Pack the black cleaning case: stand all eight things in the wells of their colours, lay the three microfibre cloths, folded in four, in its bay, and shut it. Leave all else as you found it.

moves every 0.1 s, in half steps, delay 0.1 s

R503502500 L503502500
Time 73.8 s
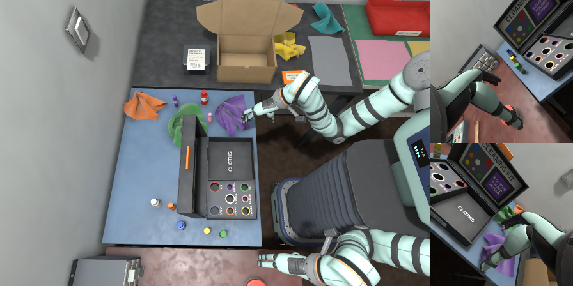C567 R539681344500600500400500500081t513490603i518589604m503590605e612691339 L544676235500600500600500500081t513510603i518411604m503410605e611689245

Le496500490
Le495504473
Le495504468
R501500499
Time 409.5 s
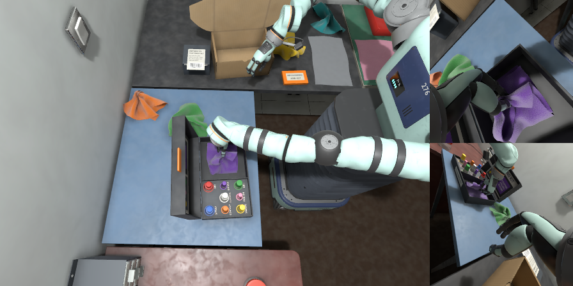C567 R541679396493600495418491443026t513520604i517559605m503558605e609631468 L508708324509589455517454413000t512476603i517465603m503466603e572640299

L504496498511500503500t501509501i501477501m500481501
L506496500513500501500i500483500m501485500
L506496500511500503500t500505501i500493500m501493500
L504496498511500503500
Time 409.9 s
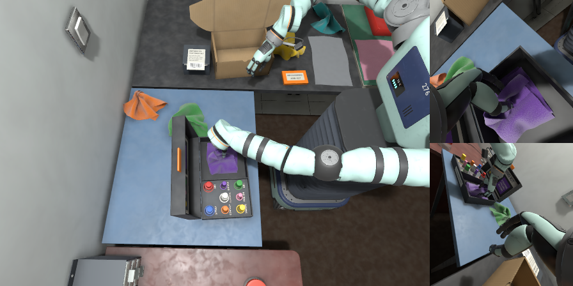C567 R541679395493600495418492443026t513520604i517559605m503558605e609631468 L509708325508592462518461410026t513481604i518441605m503443605e571641291

L504496498514500503500
L503496500514500503500t500499500
L503496500510500501500
L504498498507500501500
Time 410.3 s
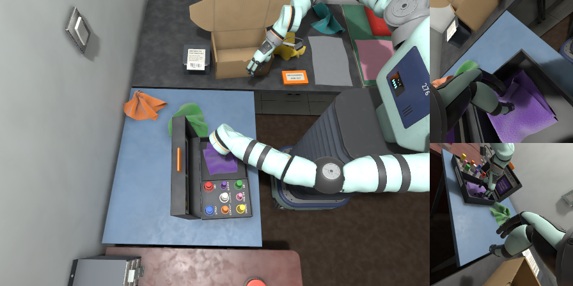C567 R541679395493600495418492443026t513520604i517559605m503558605e609631468 L509707325506595469518469407031t513483605i518439605m503439605e571641283

L504498498507500501500
hold
L503500497503500500500
hold
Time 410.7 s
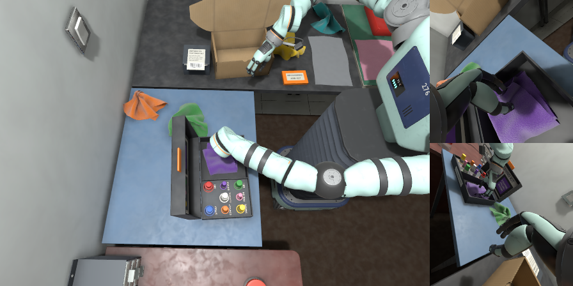C567 R541679395493600495418492443026t513520604i517559605m503558605e609631468 L509706325505597475518474405030t513482604i518439605m503439605e571642281

hold
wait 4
L504498498
L504494498503498500500
L507490498507498501500
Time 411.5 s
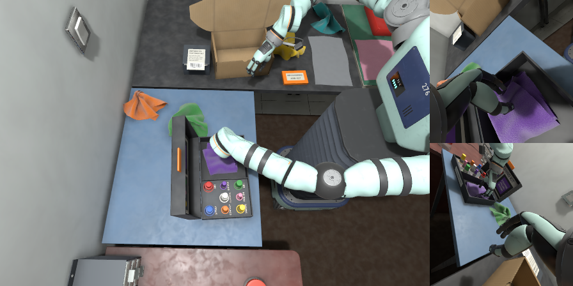C567 R541679395493600495418492443026t513520604i517559605m503558605e609631468 L509706325505597475518475405030t513482604i518439605m503439605e571642280

L508486500509498503500
L507480501511496503500
L510476501511494503500
L514472503511490503500
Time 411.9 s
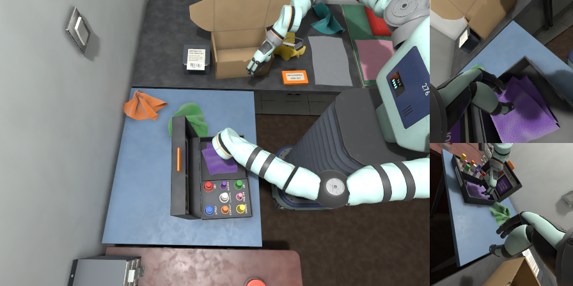C567 R541679395493600495418492443026t513520604i517559605m503558605e609631468 L510703326504598482521481404030t513482604i518439605m503439605e571642274

L517470502511484503500
L523468502510476504500e506476448
L528466502509470503500
L531464502509468503500
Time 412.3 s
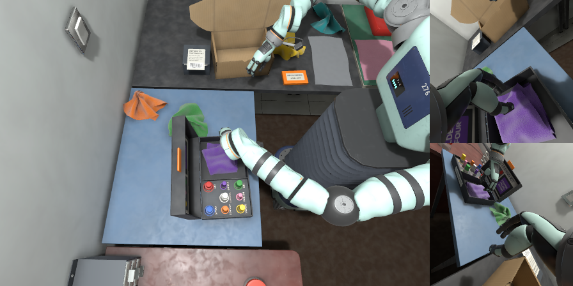C567 R541679395493600495418492443026t513520604i517559605m503558605e609631468 L513696327503599489534489406030t513482604i518439605m503439605e573638263

L531464505509470503500
L530466504507470501500
L530466504506470503500
L527470504506472503500
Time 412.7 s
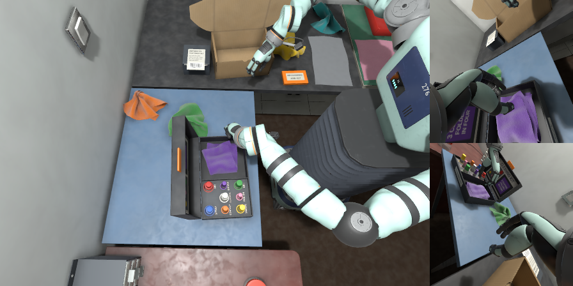C567 R541679395493600495418492443026t513520604i517559605m503558605e609631468 L518688328502600495553495415030t513482604i518439605m503439605e575632253

L521472504507476501500
L516482501504484501500
L511492500503490500500
L506496500
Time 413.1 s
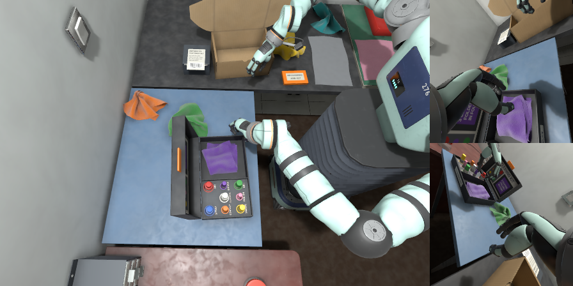C567 R541679395493600495418492443026t513520604i517559605m503558605e609631468 L524681330500600500569500428030t513482604i518439605m503439605e576627249

hold
hold
hold
hold
L501504499499496499500t500495500i500504500m500505500
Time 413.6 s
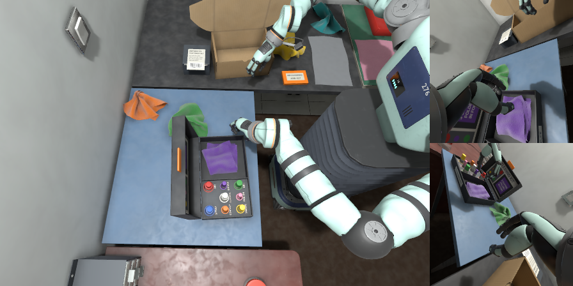C567 R541679395493600495418492443026t513520604i517559605m503558605e609631468 L524681330500600501571500429030t513482604i518439605m503439605e576627249

L500508500497494497500
L497512500496490493500i500504500m500505500
L494518500494484489500t500496500i500504500m500505500
L490522502493478485500t500496500i500504500m500505500
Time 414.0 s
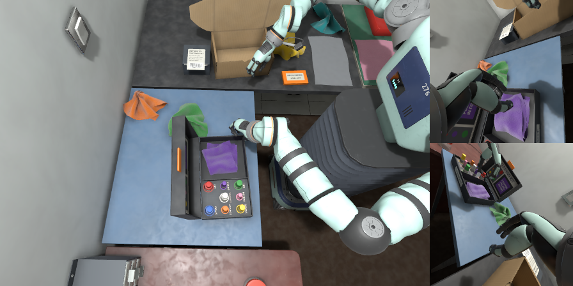C567 R541679395493600495418492443026t513520604i517559605m503558605e609631468 L523683330505600498575495434021t513477604i518443605m503444605e575627251

L490526502490476482500i500504500m500505500
L490526502490476482500t500496500i500505500m500505500
L490524502491474483500t500496500i500505500m500505500
L490526502491474483500t500496500i500505500
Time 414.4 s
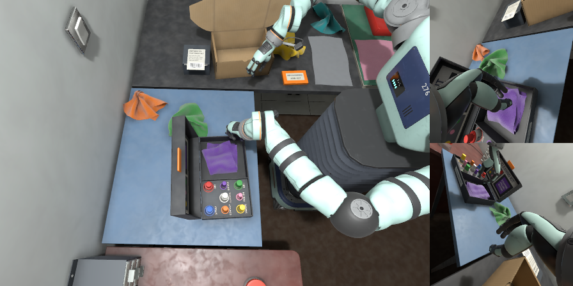C567 R541679395493600495418492443026t513520604i517559605m503558605e609631468 L521688330520598494584480450012t513473604i518448605m504450605e572627259

L490526502490476482500t500499500i500501500m500501500
L489526500490476482500t500494498i500504499m500502499
L489526500491474483500t500498500i500502500m500501500
L489528500490476485500t500494498i500504499m500502499
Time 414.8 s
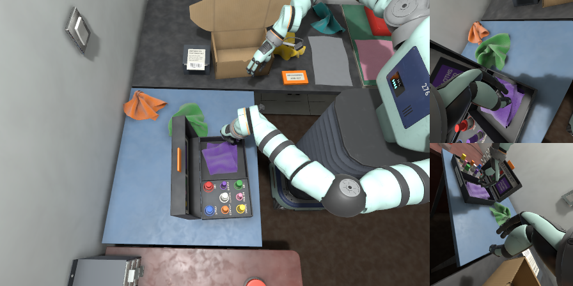C567 R541679395493600495418492443026t513520604i517559605m503558605e609631468 L519694331535593492588464469004t513469604i518452605m504453605e570628269

L490528499490478485500t501487495i499508497m500505498
L496528499494484489500t499501500i500499500m500499500
L500528500497492497500t500498500i500502500m500501500
L503530500t500503501i500500501m500498501
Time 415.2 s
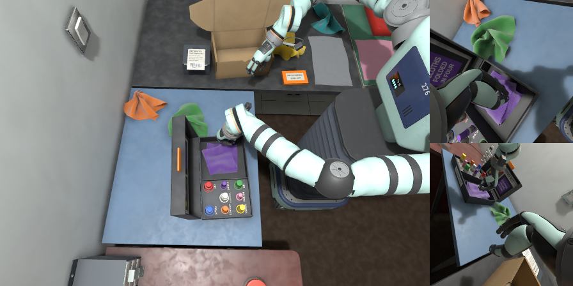C567 R541679396493600495418492443026t513520604i517559605m503558605e609631468 L517700331546588493587453484000t513464602i518454604m503455604e569631279

L504532498500500500500t501498500i500503499m500501500
L504532498t500504502i500498501m500498501
L503530500
L503530500t500503501
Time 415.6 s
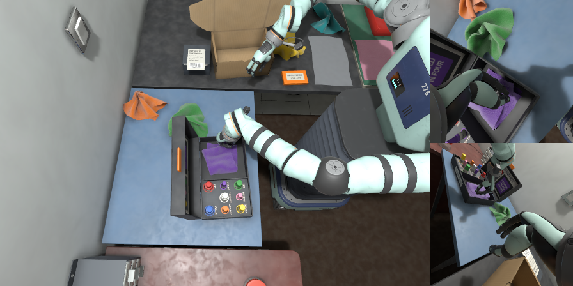C567 R541679395493600495418492443026t513520604i517559605m503558605e609631468 L517707331547588493587453485000t513466604i518455605m503454605e569635281

L504526498i500499500
L503518497
L503512497
L501510499
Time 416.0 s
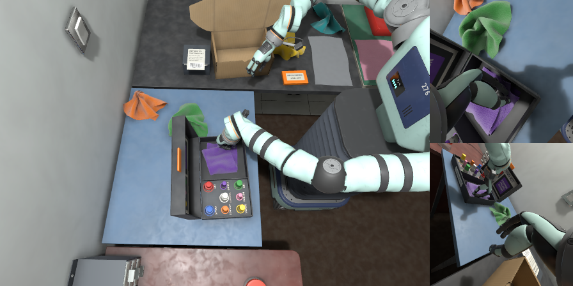C567 R541679396493600495418492443026t513520604i517559605m503558605e609631468 L517711331546588493587453485003t513468604i518453605m503453605e570639283

L501510499
L504508498
L504506498
L501506499
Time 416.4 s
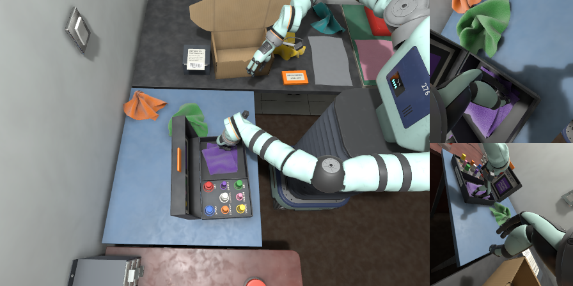C567 R541679396493600495418492443026t513520604i517559605m503558605e609631468 L517713332546588493587453485003t513468604i518453605m503453605e570640284

hold
L503502497
hold
Lm500499500
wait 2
Lm500498501
L504502498i500499500
L507502498
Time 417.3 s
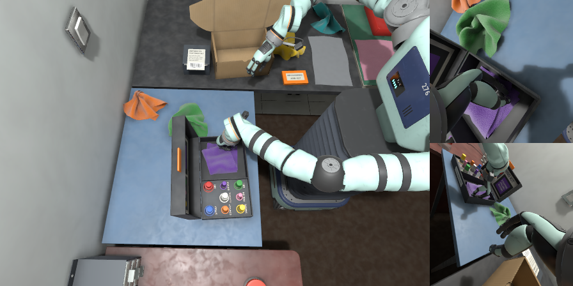C567 R541679396493600495418492443026t513520604i517559605m503558605e609631468 L517714332546588493587453484002t513468604i518453605m504454605e570640284

L510500498
L513500498
L513502498
L513502498
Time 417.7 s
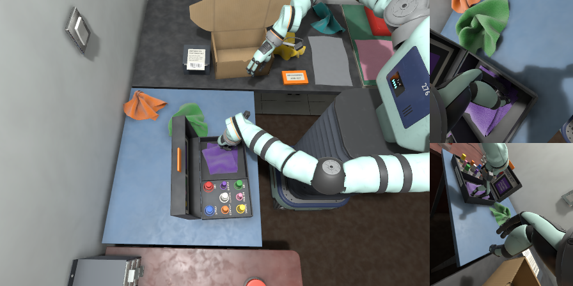C567 R541679395493600495418492443026t513520604i517559605m503558605e609631468 L518713332546588493587453485003t513468604i518453605m504453605e570640282

L514502500
L514502500
L514502500
L513502498
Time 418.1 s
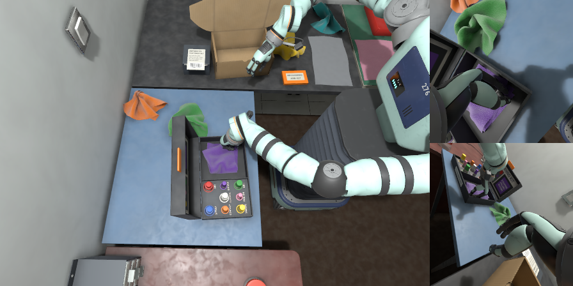C567 R541679396493600495418492443026t513520604i517559605m503558605e609631468 L521713332546588492587453485003t513468604i518452605m504453605e570639280

L510502498e497492497
L508502500e497492500
L507502498
hold
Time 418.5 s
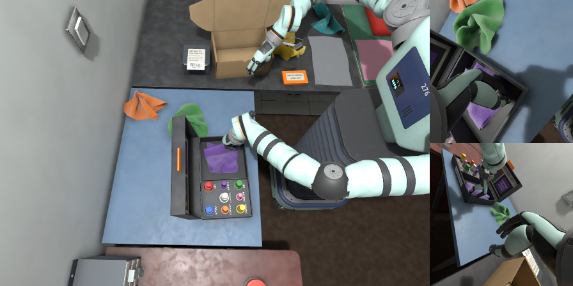C567 R541679396493600495418492443026t513520604i517559605m503558605e609631468 L523713332546589492587453485003t513468604i518452605m504452605e570638279

hold
Lm499500500
hold
Lt500503500i500497500m500497500
L501500499t500505500i500496500m500494500
L501498499m500493500
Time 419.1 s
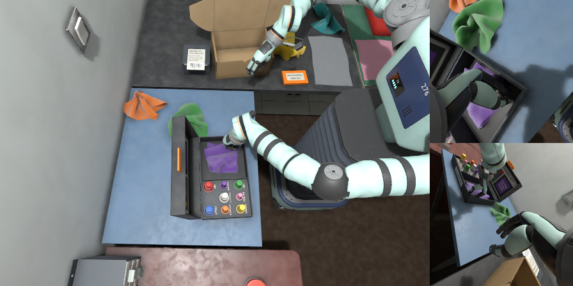C567 R541679396493600495418492443026t513520604i517559605m503558605e609631468 L523714332546588493587453485005t513469604i518451605m503452605e570638279

L501494499
L501490499t500501500m500495501
L500482497500502503500
L500476497m500501500
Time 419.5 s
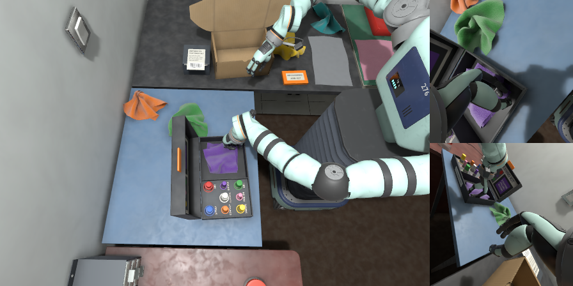C567 R541679395493600495418492443026t513520604i517559605m503558605e609631468 L523712332546588492587453484013t513473604i518449605m503446605e570637279

L501468496503504506500m500503500
L501462496503508508500
L501458496502510510500
L503458497503510511500
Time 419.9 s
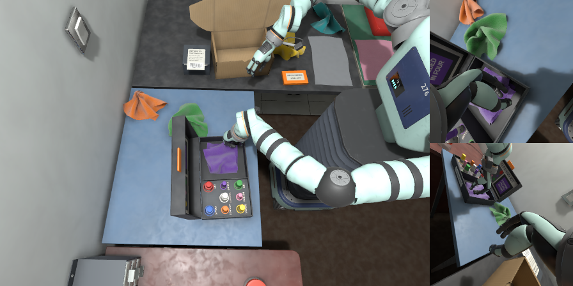C567 R541679395493600495418492443026t513520604i517559605m503558605e609631468 L523704332541591491589458480012t513473604i518448605m503448605e569633274

L506462497506514514500
L507464496507518515500
L511466494509520517500
L513468495509522517500
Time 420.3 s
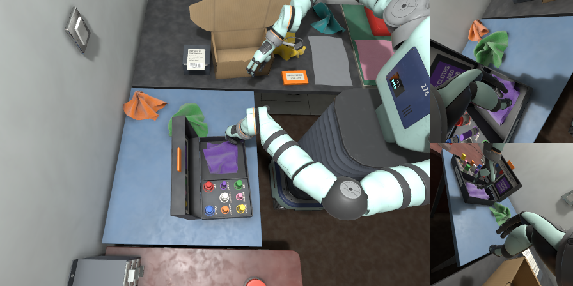C567 R541679396493600495418491443026t513520604i517559605m503558605e609631468 L523695331529595491590470467012t513473604i518448605m503448605e570627267

L513468495509524517500
L514468494510524518500
L513468493510522518500
L511470494512522517500
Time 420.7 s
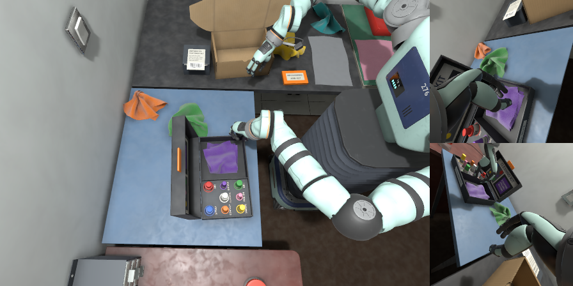C567 R541679395493600495418491443026t513520604i517559605m503558605e609631468 L525687331513599495585486450012t513473604i518448605m503448605e572625257

L511474497510520515500
L511478497507518513500
L508486497506512508500
L506492497503506506500
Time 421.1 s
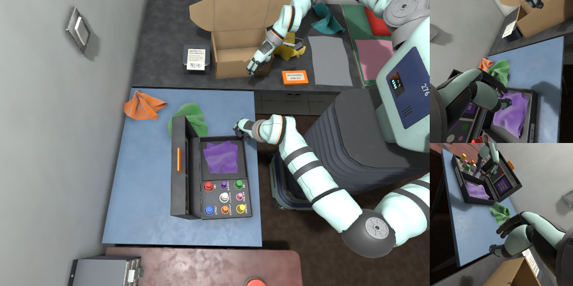C567 R541679395493600495418492443026t513520604i517559605m503558605e609631468 L527682330501600500578499437012t513473604i518448605m503448605e576624250

hold
L501500499
hold
hold
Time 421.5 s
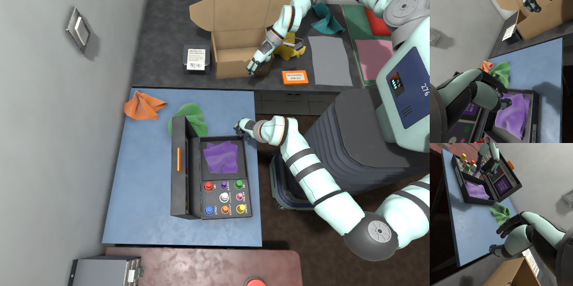C567 R541679395493600495418492443026t513520604i517559605m503558605e609631468 L527681330500600501577501436012t513473604i518448605m503448605e576624249

hold
B504500500
B514500500
B525500500
B529500500
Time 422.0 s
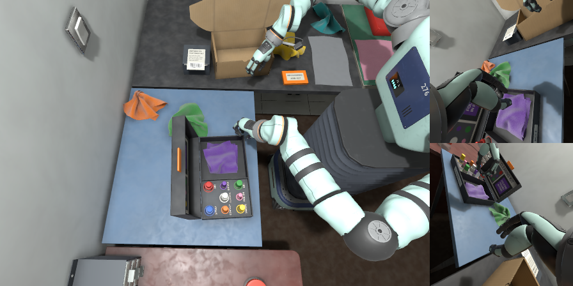C567 R540678395493600495418491443026t513520604i517559605m503558605e606631468 L526680330499600500577501436012t513473604i518448605m503448605e573624249

B522500500
B510500500
hold
hold
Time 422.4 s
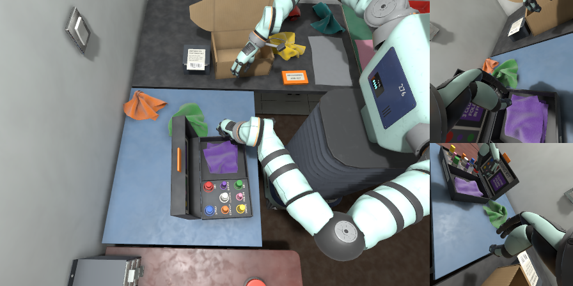C567 R526680395494600495418492443026t513520604i517559605m503558605e597631468 L512682330501600500577500436012t513473604i518448605m503448605e564624248

hold
hold
hold
hold
